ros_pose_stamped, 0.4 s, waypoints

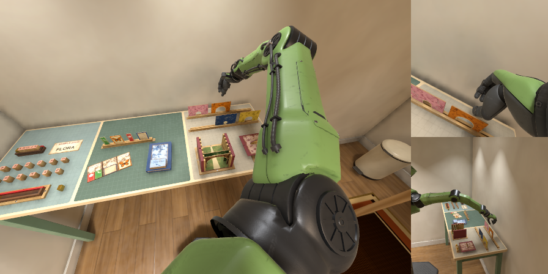R 576 -621 162, 16 9 -98, 84 -53 9, 18, tips 15 30 124, 24 63 126, 7 63 125, -10 40 66. Base. Head -43 49. Camera 107 -54 620, 48 -45 -76, -68 -73 0
pose: {position: {x: 0.5756, y: -0.6207, z: 0.1616}, orientation: {x: -0.871, y: -0.483, z: -0.095, w: 0.002}}
gripper: {position: 0.0178}
thumb: {thumb_x: 0.0149, thumb_y: 0.0304, thumb_z: 0.1241}
index: {index_x: 0.0237, index_y: 0.0632, index_z: 0.1256}
middle: {middle_x: 0.0065, middle_y: 0.0634, middle_z: 0.1253}
ring: {ring_x: -0.0100, ring_y: 0.0403, ring_z: 0.0656}
base: {forward: 0.0000, left: 0.0000, turn_left: 0.000}
head: {pan: -0.754, tilt: 0.856}

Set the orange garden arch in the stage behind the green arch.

pose: {position: {x: 0.5755, y: -0.6211, z: 0.1035}, orientation: {x: -0.869, y: -0.486, z: -0.090, w: 0.001}}
gripper: {position: 0.0182}
thumb: {thumb_x: 0.0148, thumb_y: 0.0304, thumb_z: 0.1240}
index: {index_x: 0.0236, index_y: 0.0632, index_z: 0.1256}
ring: {ring_x: -0.0100, ring_y: 0.0404, ring_z: 0.0653}
base: {forward: 0.0000, left: 0.0000, turn_left: 0.001}
